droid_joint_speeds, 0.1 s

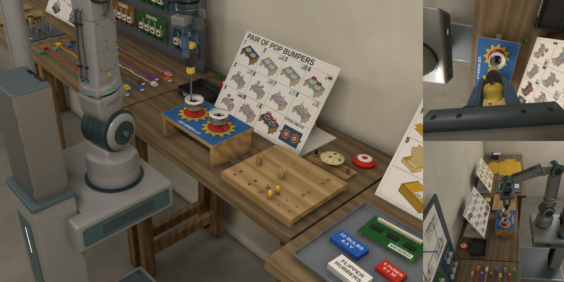R joints -12 -6 2 112 -2 75 -89, 398 72 270, 0 -4 -100, 97 23 -1, 31. Torso joints 510. Base. Camera -474 -1009 821, 56 63 -53, 75 -66 1

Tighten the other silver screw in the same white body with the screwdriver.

[-0.15, -0.07, -0.12, 0.07, -0.04, -0.09, -2.09, 0.80, 0.000, 0.000, 0.000, 0.00]
